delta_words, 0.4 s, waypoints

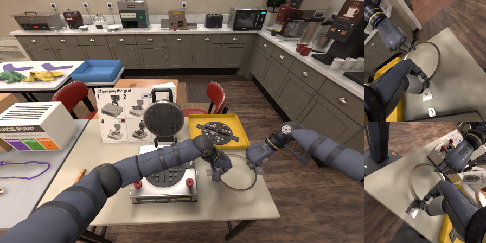R 318 603 334, 10 99 2, -98 10 -20, 0, tips 15 40 124, 16 53 125, 6 45 63, -10 42 57, -22 42 51. L 153 603 302, -10 99 -2, -98 -10 -20, 0, tips 15 -41 124, 16 -55 125, 6 -45 63, -10 -42 56, -22 -42 51. Base. Camera 1465, 0 69 72, 100 0 0

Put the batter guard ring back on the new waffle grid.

R left 27 up 58 away 3 tipaway 0t503521491i505477489m500500500r500500501l500500500 L left 27 up 59 away 3 tipaway 0 open 1t502480492i505522490m500500500r500500500l501500501 B500500500
